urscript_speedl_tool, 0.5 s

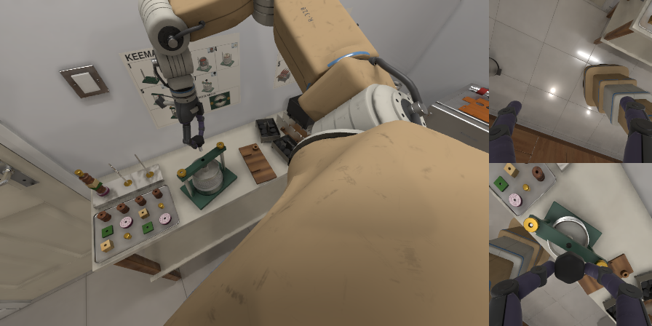R -149 389 404, 0 100 1, 21 -1 98, 34, tips 0 -27 145, 0 24 146. L -506 315 -238, 0 100 0, 56 0 83, 126, tips 0 75 146, 0 -74 147. Base. Head -56 52. Camera 660, 0 79 62, 100 0 0

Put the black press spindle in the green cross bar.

speedl(in_tool([0.004, -0.007, 0.015, 0.00, 0.00, -0.12]), a=5) # right
rq_move(215) # right
set_thumb([0.000, 0.000, 0.000]) # right
set_index([0.000, 0.000, 0.000]) # right
speedl(in_tool([0.000, 0.001, 0.000, 0.00, 0.00, 0.00]), a=5) # left
rq_move(0) # left
set_thumb([0.000, 0.000, 0.000]) # left
set_index([0.000, 0.000, 0.000]) # left
set_base([0.000, 0.000, 0.000])
set_head([0.00, 0.00])
